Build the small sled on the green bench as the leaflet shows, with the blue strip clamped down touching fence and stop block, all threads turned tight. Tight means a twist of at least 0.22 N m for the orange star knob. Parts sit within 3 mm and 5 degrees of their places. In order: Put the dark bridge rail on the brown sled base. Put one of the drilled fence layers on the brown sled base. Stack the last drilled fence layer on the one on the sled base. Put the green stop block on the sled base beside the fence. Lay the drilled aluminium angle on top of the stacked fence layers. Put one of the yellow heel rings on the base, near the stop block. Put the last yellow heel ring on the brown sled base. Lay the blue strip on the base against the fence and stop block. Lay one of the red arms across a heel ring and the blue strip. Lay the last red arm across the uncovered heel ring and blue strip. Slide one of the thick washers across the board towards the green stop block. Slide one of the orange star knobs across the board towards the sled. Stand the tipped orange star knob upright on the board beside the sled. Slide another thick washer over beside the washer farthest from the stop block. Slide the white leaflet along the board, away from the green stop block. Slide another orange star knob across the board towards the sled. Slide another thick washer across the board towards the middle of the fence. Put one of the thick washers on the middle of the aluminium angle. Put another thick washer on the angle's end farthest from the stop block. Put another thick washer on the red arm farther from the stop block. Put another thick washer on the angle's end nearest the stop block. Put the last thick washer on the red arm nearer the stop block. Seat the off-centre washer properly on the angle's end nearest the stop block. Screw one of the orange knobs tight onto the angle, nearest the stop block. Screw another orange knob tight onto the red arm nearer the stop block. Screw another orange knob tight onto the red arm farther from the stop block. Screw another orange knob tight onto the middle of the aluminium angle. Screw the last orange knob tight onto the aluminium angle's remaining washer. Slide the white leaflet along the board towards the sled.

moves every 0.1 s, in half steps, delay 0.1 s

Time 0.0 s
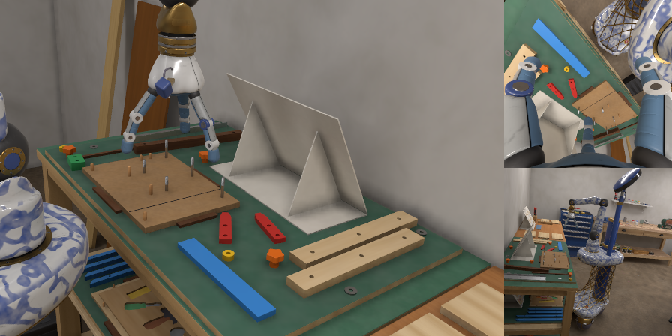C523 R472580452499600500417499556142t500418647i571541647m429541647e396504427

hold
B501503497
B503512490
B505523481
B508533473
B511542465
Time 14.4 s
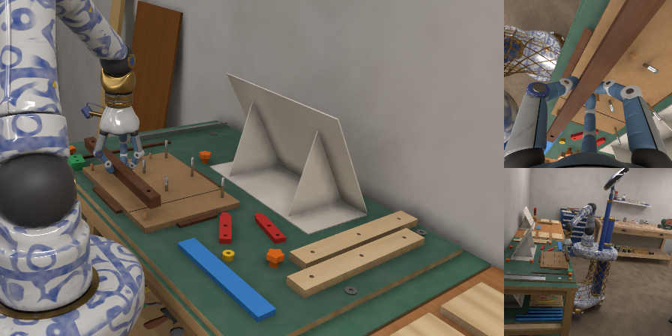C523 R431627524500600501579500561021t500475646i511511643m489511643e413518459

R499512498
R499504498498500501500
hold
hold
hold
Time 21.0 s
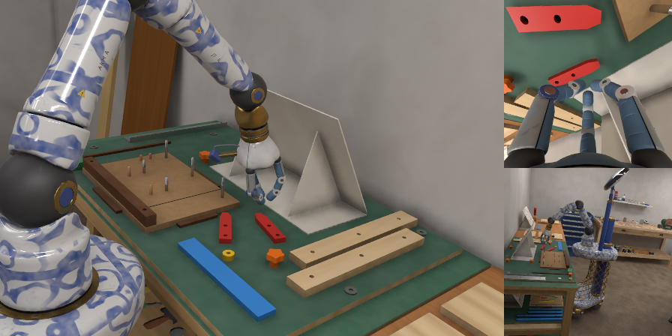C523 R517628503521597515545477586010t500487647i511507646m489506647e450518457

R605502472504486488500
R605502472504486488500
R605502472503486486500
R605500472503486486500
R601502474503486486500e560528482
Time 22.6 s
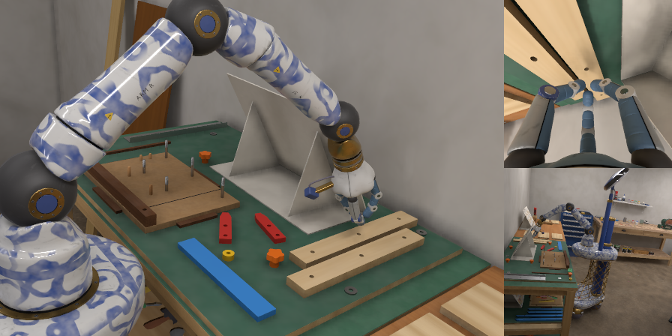C523 R566629491535590527519465592010t500487647i511507646m489506647e480530448

R506536517
R504528511
R502516506
R501506502
hold
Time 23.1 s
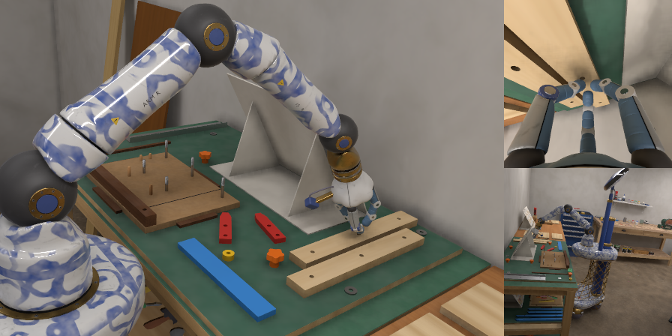C523 R568636495535590527518465592010t500487647i511507646m489506647e483535450

hold
hold
R500504500
R500506500
R500508500
R500508500
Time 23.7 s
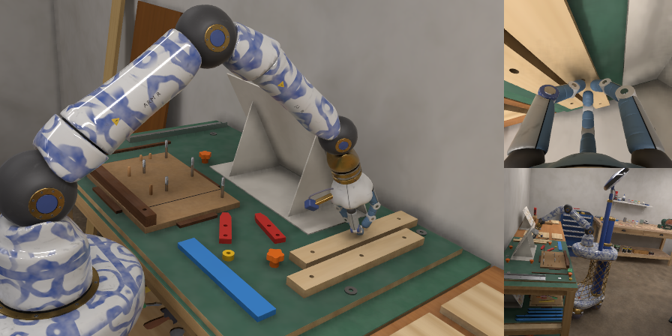C523 R568638495535590527518465592010t500487647i511507646m489506647e484535451

R500510500
R500498500
hold
hold
hold
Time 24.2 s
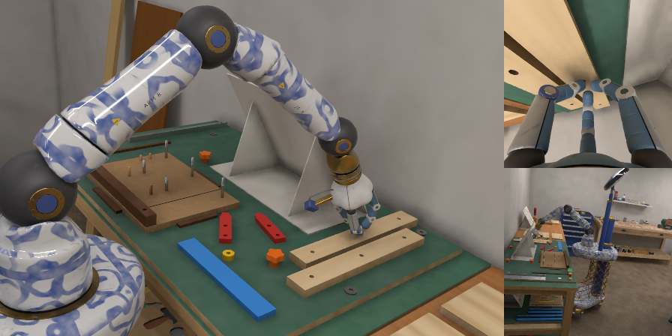C523 R568638495535590527518465592009t500487646i511507646m489506647e484536451

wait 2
R500504500t500499501
R498506501
R496506501t500499501
R495504504
R492504507t500496501
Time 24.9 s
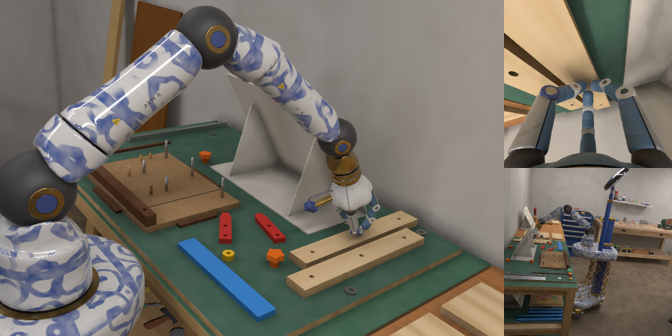C523 R568638495535590527518465592008t500490646i511507646m489506647e484536451

R491504510
R489504510t500495502
R488504513t500495502
R486504514
R486504514t500495502
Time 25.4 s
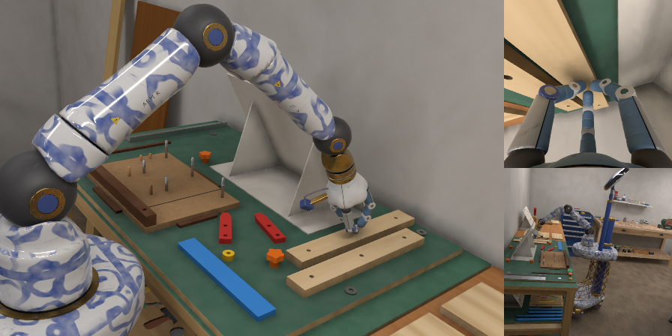C523 R565638497535590527518465592009t500488646i511507646m489506647e483535452

hold
Rt500496502
hold
hold
R497484497t500489502i506503500m494503500
R497462491t500482502i511506500m489506500
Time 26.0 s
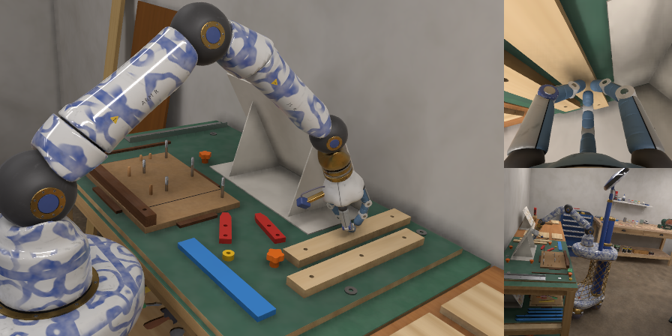C523 R564638498535590527518466592010t500486646i511507646m489506647e482535453

R497436475t500480500i515508500m485508500
R497428463496496501500t500485499i516509501m484509500
R499448462483478506500t500487498i517509500m483510500
R501476468472458510500t500487499i517510500m483510500
R503494467468448512500t500486500i515509500m484509500
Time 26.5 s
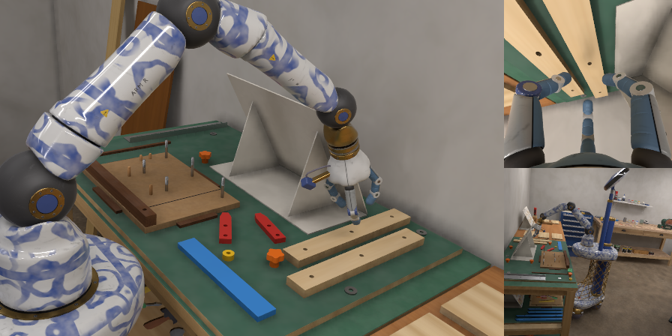C523 R563624491530592523508473596058t500461647i531518647m469518647e478528448

R501498461469444514500t500490500
R500502460469444515500i506503500
R502506459472444517500
R502508459476446517500
R501506461481452518500
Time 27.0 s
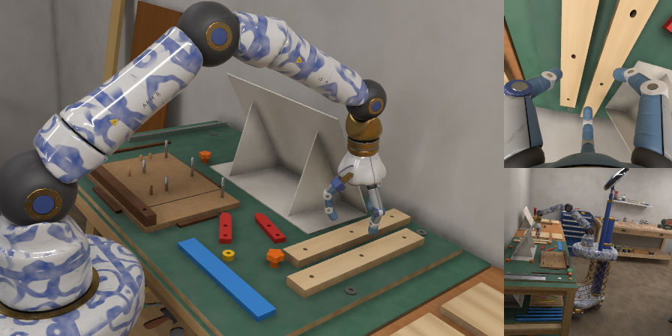C523 R563625480510599508460497592086t500449647i544525647m456525647e485533445

R500504472486464514500
R500504483491476510500
R498502490496488506500
R501500496
hold
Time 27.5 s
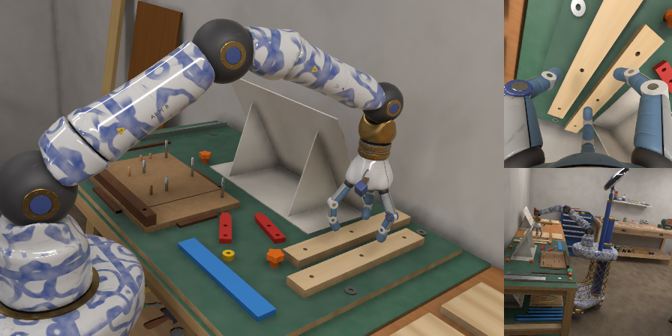C523 R563625474499600500439500579086t500449647i544525647m456525647e491539444

hold
hold
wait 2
R500522500
R501546497e506516511
R503560497501502497500
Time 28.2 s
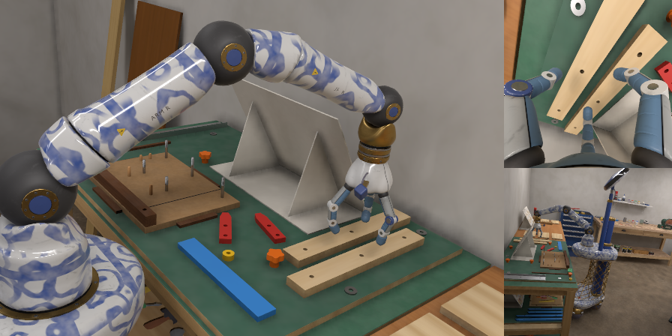C523 R563629474499600500439500579086t500449647i544525647m456525647e491540444

R502558499501502497500
R501552497
R502542499
R500526500
hold
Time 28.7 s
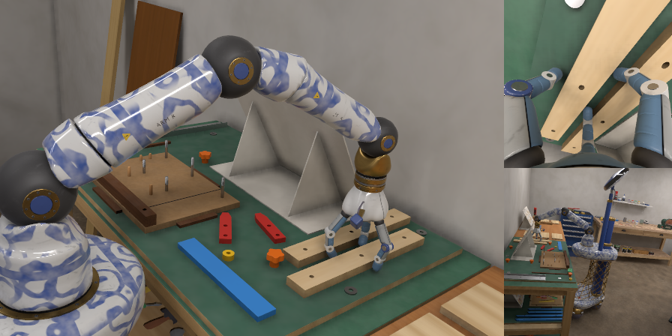C523 R563642474500600500439500580086t500449647i544525647m456525647e494545446

hold
Rt500503500i498499500m503499500
Rt500508500i493496500m507496500
Rt500512500i490494500m510494500
Rt500512500i490494500m510494500
Rt500512500i489494500m511494500
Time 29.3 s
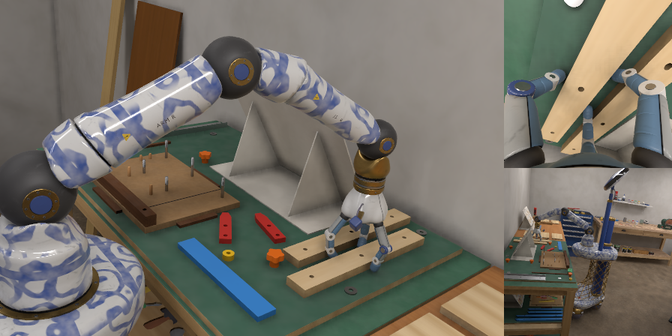C523 R563643474500600500439500580074t500456647i539522647m461522647e494546446

Rt500499500i501500500m511494500
Rt500502499i499499499m507495499
Rt500509497i492493497m506494497
Rt500517496i482489494m513490494
Rt500522494i478486492m519486491
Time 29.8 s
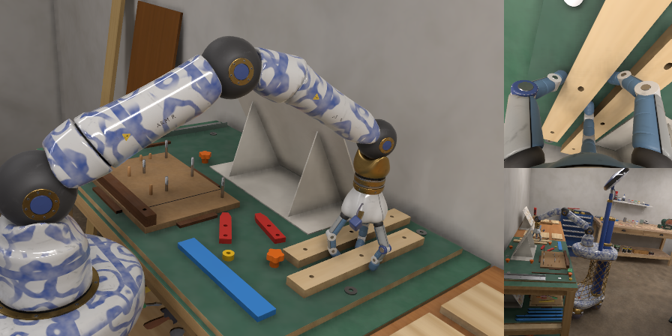C523 R563643474500600500439500579062t500457647i533520646m470519647e494546446

Ri483487493
Rt500524494i490487496m513486494
Rt500522494i495486497m507486496
Rm505485496
Ri495485496m505484496
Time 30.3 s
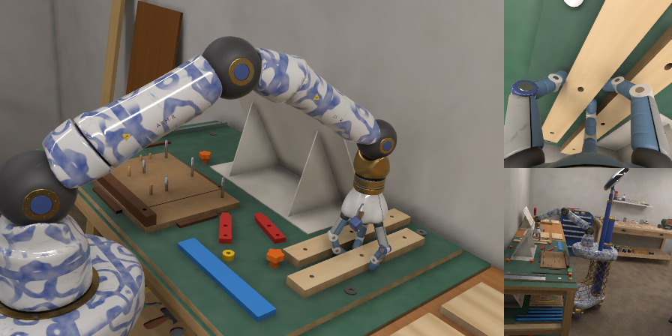C523 R563643474500600500439500580049t500458647i521518644m480519644e494546446

R500494500
R500474500t500523494i496484496m504483496
R500448500
R496422501i497484496m503483496
R491406505500502500500
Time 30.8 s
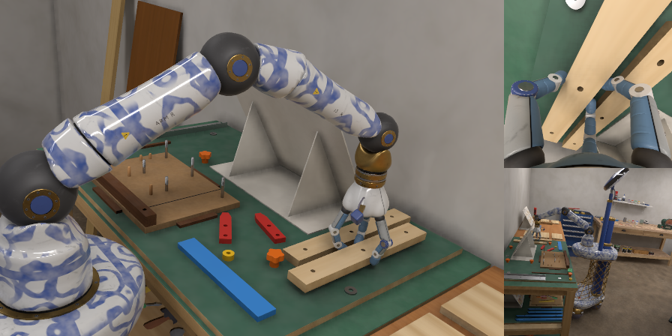C523 R563638474500600500439500580049t500458647i522517644m480517644e493543445

R475414518500508500500i498484497m502483497
R456434531500516500500
R440462545501526502500i499484497m501483496
R429480551501534502500
R423492556500536500500i500484497m500483496
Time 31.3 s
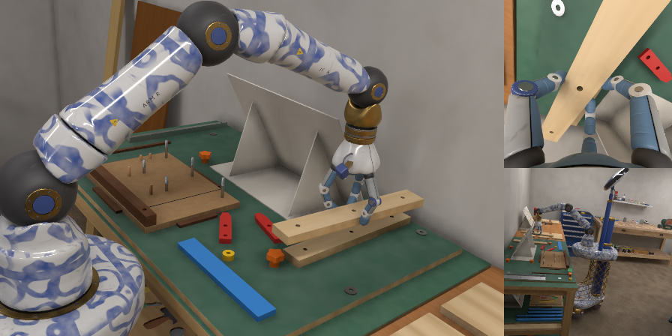C523 R554619480500600501449500586049t500457647i522517644m479517644e484532446

R418496560500536500500
R416498561501536502500
R416498561501536502500e447482530
R416498561501536502500t500525493i501484497m500484497e447484530
R416498561500536500500
